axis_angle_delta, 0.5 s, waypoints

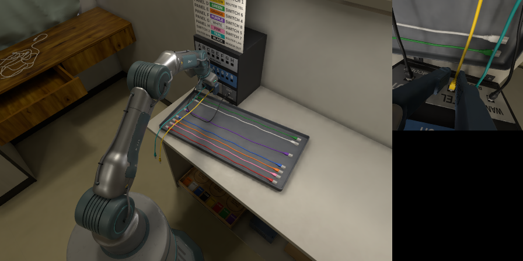R 766 264 810, 34 0 -94, 0 100 0, 16. Base. Camera 61 -424 1681, 40 50 -77, 70 -71 -9

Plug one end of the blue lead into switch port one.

position: -1.5 -0.1 3.9; rotation: 0.23 0.97 -0.08 0.1
base: 0.0 0.0 0.0
